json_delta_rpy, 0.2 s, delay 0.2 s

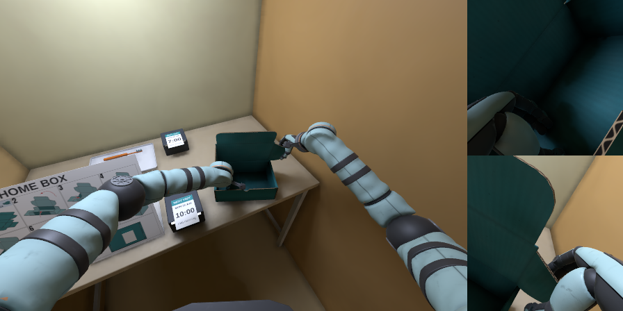R 608 -206 973, 9 28 -96, 100 -6 7, 32, tips 12 18 105, 18 63 106, 3 62 106. L 586 -2 814, 0 0 -100, -99 16 0, 28, tips 12 -18 104, 17 -59 104, 3 -59 104. Base. Head -2 40. Camera 107 -4 1440, 73 -3 -69, -3 -100 0

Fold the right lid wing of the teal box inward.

{"right": {"position": {"x": 3.9, "y": 22.6, "z": -2.3}, "rotation": {"roll": -1.1, "pitch": -7.8, "yaw": -1.7}, "grip": 0.35, "index": {"index_x": 0.1, "index_y": -1.4, "index_z": 0.5}}, "left": {"position": {"x": -0.3, "y": 0.2, "z": 0.2}, "grip": 0.16, "thumb": {"thumb_x": 0.9, "thumb_y": -0.9, "thumb_z": 0.0}}}
